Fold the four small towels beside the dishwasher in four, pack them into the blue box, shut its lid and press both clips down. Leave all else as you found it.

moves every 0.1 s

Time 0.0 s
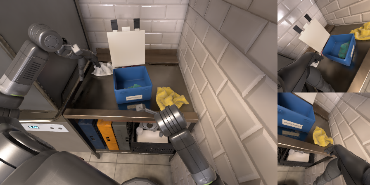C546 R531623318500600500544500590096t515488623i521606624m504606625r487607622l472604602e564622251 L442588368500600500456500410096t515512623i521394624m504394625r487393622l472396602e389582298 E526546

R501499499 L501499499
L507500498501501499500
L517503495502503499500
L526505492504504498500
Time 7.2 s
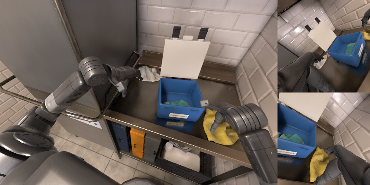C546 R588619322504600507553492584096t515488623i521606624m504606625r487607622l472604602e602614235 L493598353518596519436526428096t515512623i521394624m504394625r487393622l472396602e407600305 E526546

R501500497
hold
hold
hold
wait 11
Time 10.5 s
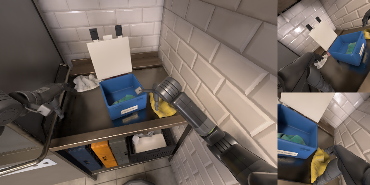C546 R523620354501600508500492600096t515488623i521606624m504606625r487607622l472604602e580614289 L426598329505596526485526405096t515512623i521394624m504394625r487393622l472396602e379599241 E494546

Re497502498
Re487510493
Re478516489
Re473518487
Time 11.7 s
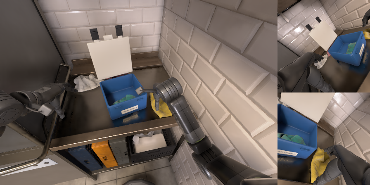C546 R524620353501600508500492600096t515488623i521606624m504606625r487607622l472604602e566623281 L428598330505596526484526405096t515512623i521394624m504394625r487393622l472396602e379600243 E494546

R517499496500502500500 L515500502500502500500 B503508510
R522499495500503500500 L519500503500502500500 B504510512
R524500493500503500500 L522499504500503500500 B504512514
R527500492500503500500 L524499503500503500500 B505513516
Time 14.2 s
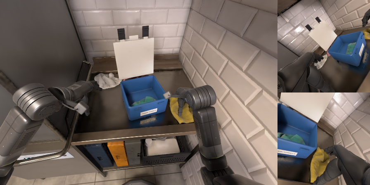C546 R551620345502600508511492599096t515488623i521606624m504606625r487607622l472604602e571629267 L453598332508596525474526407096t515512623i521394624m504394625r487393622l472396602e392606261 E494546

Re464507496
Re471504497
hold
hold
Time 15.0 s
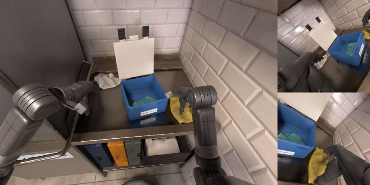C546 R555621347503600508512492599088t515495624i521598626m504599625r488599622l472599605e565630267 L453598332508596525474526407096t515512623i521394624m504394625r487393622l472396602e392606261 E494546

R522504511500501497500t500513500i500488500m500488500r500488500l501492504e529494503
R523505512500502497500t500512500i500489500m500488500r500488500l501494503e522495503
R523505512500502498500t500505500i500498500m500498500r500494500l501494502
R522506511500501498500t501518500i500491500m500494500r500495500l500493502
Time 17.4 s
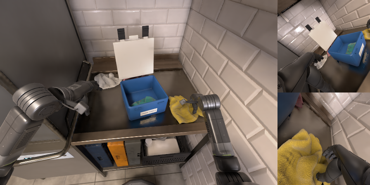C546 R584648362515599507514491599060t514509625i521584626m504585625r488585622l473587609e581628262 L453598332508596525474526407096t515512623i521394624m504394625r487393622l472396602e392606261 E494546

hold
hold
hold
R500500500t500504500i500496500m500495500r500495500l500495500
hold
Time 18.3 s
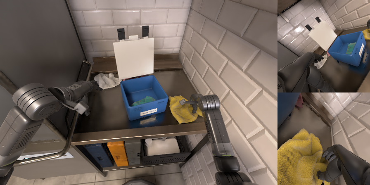C546 R584648362515599506514491599047t515515625i521576626m504576625r488577622l473579609e581628261 L453598332508596525474526407096t515512623i521394624m504394625r487393622l472396602e392606261 E494546

Rt500504500i500494500m500495500r500495500l500496500
Rt500504500i500494500m500495500r500495500l500496500
R500500500t500505500i500494500m500495500r500495500l500496500
Rt500505500i500494500m500495500r500495500l500496500
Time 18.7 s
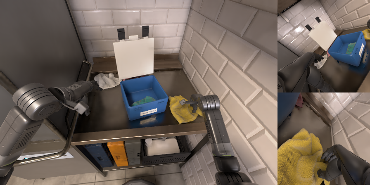C546 R584648362515599506514491599035t514519625i521569626m504570625r488571622l472574609e581628261 L453598332508596525474526407096t515512623i521394624m504394625r487393622l472396602e392606261 E494546

Rt501505500i500494500m500495500r500495500l500496500
Rt501506500i500494500m500495500r500495500l500495500
Rt501506500i500494500m500495500r500495500l500495500
Rt500506500i500494500m500495500r500495500l500495500
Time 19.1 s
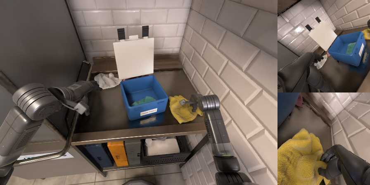C546 R584648362515599506514491599022t515526625i521561626m504564625r488564622l472569609e581628261 L453598332508596525474526407096t515512623i521394624m504394625r487393622l472396602e392606261 E494546

Rt500506500i500494500m500495500r500495500l500495500
Rt500506500i500494500m500495500r500495500l500495500
Rt500506500i500493500m500495500r500495500l500494500
Rt500506500i500493500m500495500r500495500l500494500
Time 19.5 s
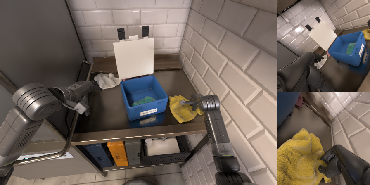C546 R584648362515599507514491599009t515532625i521554626m504558626r488558622l472562609e581628261 L453598332508596525474526407096t515512623i521394624m504394625r487393622l472396602e392606261 E494546

Rt500506500i500493499m500494500r500494500l500494500
Rt500507500i500493498m500494500r500494500l500494500
Rt500509499m500494499r500494500l500494500
Rt500504499i500496499m500493499r500494500l501494500
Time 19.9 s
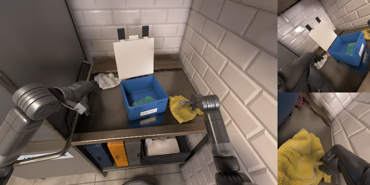C546 R584648362515599507514491599004t515533626i522552626m504553626r487552622l472554610e581628261 L453598332508596525474526407096t515512623i521394624m504394625r487393622l472396602e392606261 E494546

Rm500493499r500494499l501494500
Rt502521493i499490496m500495497
Rt503535486i498483493m501493495
Rt505545478i497478489m501491493r500499500
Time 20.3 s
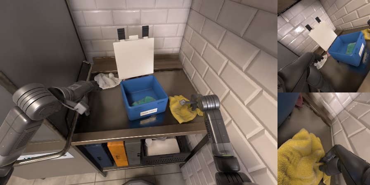C546 R584648362515599506514491599002t514533626i520550625m504551626r487548622l473550610e581628261 L453598332508596525474526407096t515512623i521394624m504394625r487393622l472396602e392606261 E494546

hold
hold
hold
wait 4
R498490499501499500500
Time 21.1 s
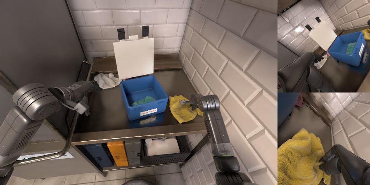C546 R584648362515599507514491599002t514535625i521552626m504552626r487548622l473549610e581628261 L453598332508596525474526407096t515512623i521394624m504394625r487393622l472396602e392606261 E494546

R496479499502499501500
R495470499502498502500
R493465498502497502500
R492463497503497502500
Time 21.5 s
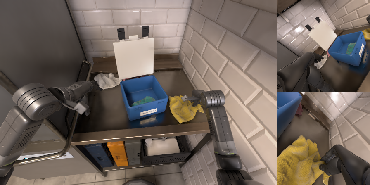C546 R581637361512599510511489599002t515536625i521552626m504552626r487548622l473549610e582627264 L453598332508597525474526407096t515512623i521394624m504394625r487393622l472396602e392606261 E494546

R492463497504497502500
R491463497505496503500
R490463496506495503500
R489464494507495502500
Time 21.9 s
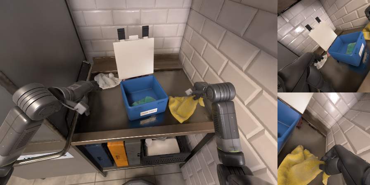C546 R577621360508598518506481598002t515536625i521553626m504552626r487548622l473549610e584625267 L453598332508597525474526407096t515512623i521394624m504394625r487393622l472396602e392606261 E494546

R489464494507495502500
R488464494507494502500
R489465494507494502500
R489464494507495502500t505541479
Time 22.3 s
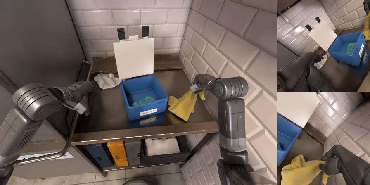C546 R572605358503596529499471596002t515536625i521553626m504552626r487548622l473549610e584623271 L453598332508597525474526407096t515512623i521394624m504394625r487393622l472396602e392606261 E494546

R489465494507495502500
R488465494507495502500
R489466494506495502500
R492473496505496502500
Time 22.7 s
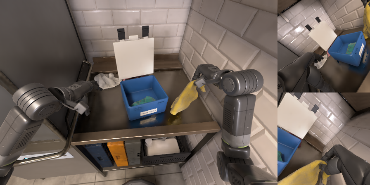C546 R567590356498592539492461592001t515537625i521554627m504552626r487548622l473549610e585620277 L453598332508597525474526407096t515512623i521394624m504394625r487393622l472396602e392606261 E494546

R495483497504497501500
R497491498
hold
R500499500500500501500
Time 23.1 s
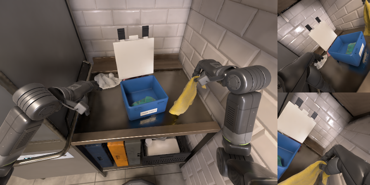C546 R565585356496591542490458590001t515537625i521554627m504553626r487548622l473549610e585619279 L453598332508597525474526407096t515512623i521394624m504394625r487393622l472396602e392606261 E494546

hold
hold
hold
hold
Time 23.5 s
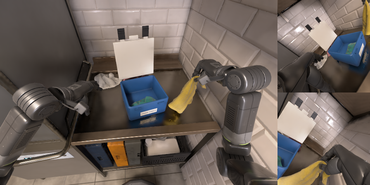C546 R565585356495591542491458590001t515537625i521554627m504553626r487548622l473549610e585619279 L453598332508597525474526407096t515512623i521394624m504394625r487393622l472396602e392606261 E494546

hold
hold
hold
hold
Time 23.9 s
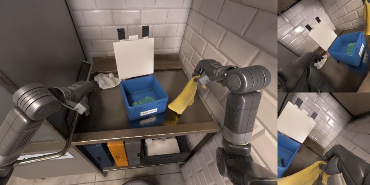C546 R565586356495591542491458590001t515537625i521554627m504553626r487548622l473549610e585619278 L453598332508597525474526407096t515512623i521394624m504394625r487393622l472396602e392606261 E494546

hold
hold
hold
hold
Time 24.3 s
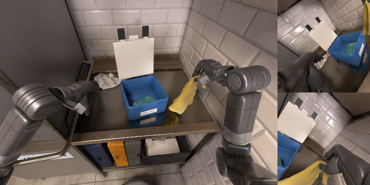C546 R565586356495591542491458590001t515537625i521554627m504553626r487548622l473549610e585619278 L453598332508597525474526407096t515512623i521394624m504394625r487393622l472396602e392606261 E494546

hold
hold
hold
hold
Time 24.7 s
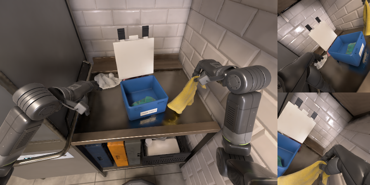C546 R565586356495591542491458590001t515537625i521554627m504553626r487548622l473549610e585619278 L453598332508597525474526407096t515512623i521394624m504394625r487393622l472396602e392606261 E494546

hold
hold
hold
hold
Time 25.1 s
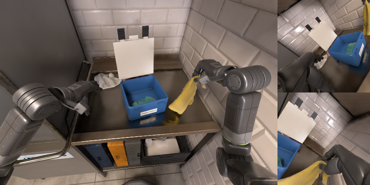C546 R565586356495591542491458590001t515537625i521554627m504553626r487548622l473549610e585619278 L453598332508597525474526407096t515512623i521394624m504394625r487393622l472396602e392606261 E494546

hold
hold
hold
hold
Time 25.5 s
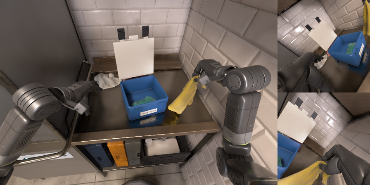C546 R565586356495591542491458590001t515537625i521554627m504553626r487548622l473549610e585619278 L453598332508597525474526407096t515512623i521394624m504394625r487393622l472396602e392606261 E494546

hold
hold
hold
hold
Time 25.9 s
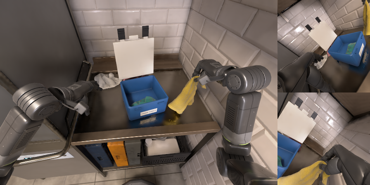C546 R565586356495591542491458590001t515537625i521554627m504553626r487548622l473549610e585619278 L453598332508597525474526407096t515512623i521394624m504394625r487393622l472396602e392606261 E494546

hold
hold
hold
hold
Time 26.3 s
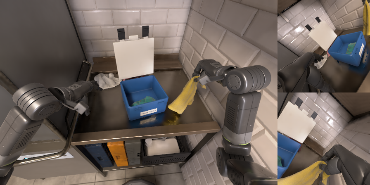C546 R565586356495591542491458590001t515537625i521554627m504553626r487548622l473549610e585619278 L453598332508597525474526407096t515512623i521394624m504394625r487393622l472396602e392606261 E494546

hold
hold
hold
R496491499503498500500
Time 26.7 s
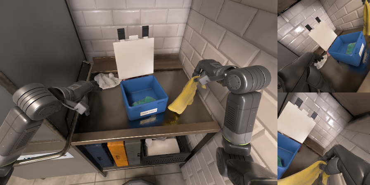C546 R565586356495591542491458590001t515537625i521554627m504553626r487548622l473549610e585619278 L453598332508597525474526407096t515512623i521394624m504394625r487393622l472396602e392606261 E494546

R492482498507496501500
R488475497510495502500
R485470497512494503500
R484468498513494503500
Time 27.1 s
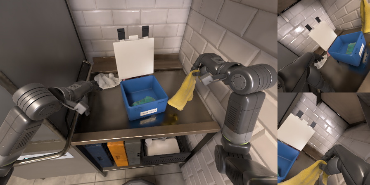C546 R560575356490584554486445583001t515537625i521554627m503553626r487548622l473549610e583618281 L453598332508597525474526407096t515512623i521394624m504394625r487393622l472396602e392606261 E494546

R484468498513494502500
R483470498513493502500
R481473498512493503500
R477477499509492503500e487498510
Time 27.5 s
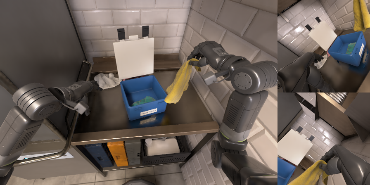C546 R552562356481572567481430569001t515538625i521554627m503553626r487548622l473549610e580617284 L453598332508597525474526407096t515512623i521394624m504394625r487393622l472396602e392606261 E494546

R473480499506490503500e486495513
R470483500505490502500
R469484500505490502500
R469484499505490503500
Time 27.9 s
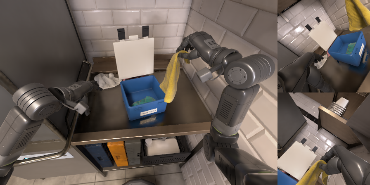C546 R539554356469565569473424560001t515538625i521555627m503553626r487548622l473549610e575615290 L453598332508597525474526407096t515512623i521394624m504394625r487393622l472396602e392606261 E494546

R469484499505489503500
R468485500505489502500
R470485500504490502500
R477488499503493502500e495495507
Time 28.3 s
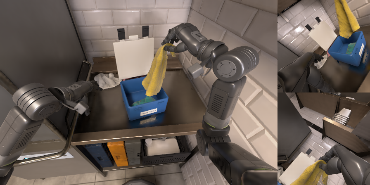C546 R524548356456560567467420550001t516538625i521555627m503553626r487548622l473549610e569612295 L453598332508597525474526407096t515512623i521394624m504394625r487393622l472396602e392606261 E494546

R485493499503495502500e506496502
R494496499e508497501
R500498499e504499500
hold
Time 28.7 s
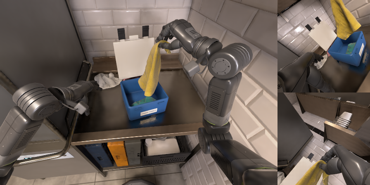C546 R520546356452557566466418546001t516538625i521555627m503553626r487548622l473549610e571611295 L453598332508597525474526407096t515512623i521394624m504394625r487393622l472396602e392606261 E494546

hold
hold
hold
hold
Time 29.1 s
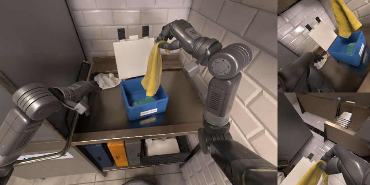C546 R520546356452557566467418546001t516538625i521555627m503553626r487548622l473549610e571611295 L453598332508597525474526407096t515512623i521394624m504394625r487393622l472396602e392606261 E494546

R501499498
hold
hold
hold
